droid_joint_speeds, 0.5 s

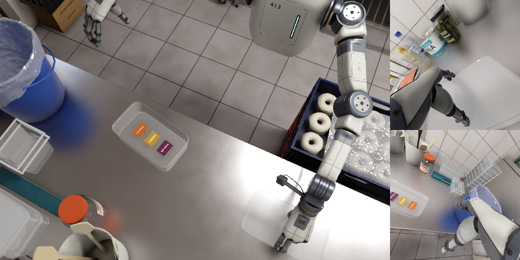R joints 94 78 -49 91 -108 103 -156, 414 -443 1185, 0 0 -100, 94 -34 0, 96, tips 15 -12 123, 21 106 124, 4 106 125, -13 107 122, -28 104 102. L joints 71 28 -68 34 67 -44 5, 664 283 876, 4 0 -100, -100 0 -4, 96, tips 15 14 122, 23 -106 124, 6 -104 125, -10 -40 66, -21 -39 60. Torso joints 575. Camera 872 107 1926, -34 -21 -92, -45 89 -4

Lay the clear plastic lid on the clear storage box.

[0.00, 0.01, 0.00, 0.00, 0.00, 0.00, 0.00, 0.00, 0.000, 0.000, 0.000, 0.000, 0.000, 0.000, 0.000, 0.000, 0.000, 0.000, 0.000, 0.000, 0.000, 0.000, 0.000, -0.14, 0.38, -0.09, 0.85, -0.29, -0.12, 0.62, 0.00, 0.001, -0.003, 0.000, 0.000, 0.000, 0.000, 0.001, -0.005, 0.000, 0.000, 0.000, 0.000, 0.000, 0.000, 0.000, -0.001]
